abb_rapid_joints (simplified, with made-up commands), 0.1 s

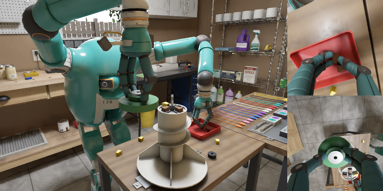R joints 136 49 -92 55 -67 100 35, 624 -167 334, -1 0 -100, -100 0 1, 39, tips 0 -29 144, 12 26 146, -12 29 146. L joints 105 91 -102 119 -93 60 120, 422 336 32, -1 0 -100, 36 93 0, 10, tips 0 14 145, 12 -13 147, -12 -12 146. Torso joints 388. Base. Camera 993 -393 459, -80 53 -29, 56 83 -3
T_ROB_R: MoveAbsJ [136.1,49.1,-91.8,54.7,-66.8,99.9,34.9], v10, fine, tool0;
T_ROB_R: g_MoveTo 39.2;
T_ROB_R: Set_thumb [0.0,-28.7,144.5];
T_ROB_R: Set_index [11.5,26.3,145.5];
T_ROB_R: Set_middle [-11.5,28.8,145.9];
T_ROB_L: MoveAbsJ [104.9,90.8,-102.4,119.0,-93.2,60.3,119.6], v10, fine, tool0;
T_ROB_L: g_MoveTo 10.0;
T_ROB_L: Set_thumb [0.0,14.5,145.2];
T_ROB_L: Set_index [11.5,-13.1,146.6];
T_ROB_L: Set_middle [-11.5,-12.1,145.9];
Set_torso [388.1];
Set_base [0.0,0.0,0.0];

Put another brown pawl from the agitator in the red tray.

T_ROB_R: g_MoveTo 24.0;
T_ROB_R: Set_thumb [0.0,-2.0,135.1];
T_ROB_R: Set_index [11.5,7.3,139.5];
T_ROB_R: Set_middle [-11.5,4.1,138.0];
T_ROB_L: MoveAbsJ [104.3,90.5,-102.5,118.8,-93.7,59.7,119.9], v50, fine, tool0;
T_ROB_L: g_MoveTo 0.0;
T_ROB_L: Set_thumb [0.0,13.5,144.6];
T_ROB_L: Set_index [11.5,-12.7,146.1];
T_ROB_L: Set_middle [-11.5,-11.5,145.4];
Set_base [0.0,-0.1,0.0];
